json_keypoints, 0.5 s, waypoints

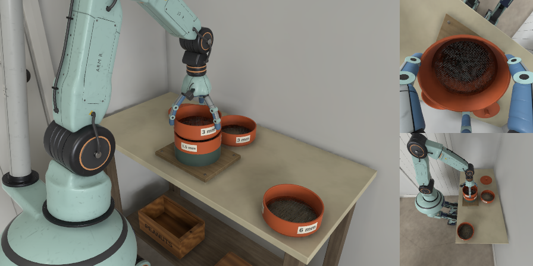R 369 17 147, -1 0 -100, 0 100 0, 142, tips 0 -87 143, 69 39 146, -69 39 146. Base. Camera -350 -652 655, 64 58 -50, 67 -74 0
{"arm": {"points": [370.1, 17.0, 267.4, 369.2, -64.4, 147.6, 368.9, 97.7, 147.2], "thumb": [0.0, -86.7, 142.6], "index": [68.9, 39.4, 145.8], "middle": [-69.2, 39.1, 145.6]}, "base": [0.0, 0.0, 0.000]}

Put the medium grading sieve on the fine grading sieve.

{"arm": {"points": [370.0, 17.1, 252.3, 369.1, -26.2, 132.4, 369.0, 59.8, 132.2], "thumb": [0.0, -60.6, 149.1], "index": [27.0, 15.7, 149.2], "middle": [-26.9, 15.4, 149.0]}}
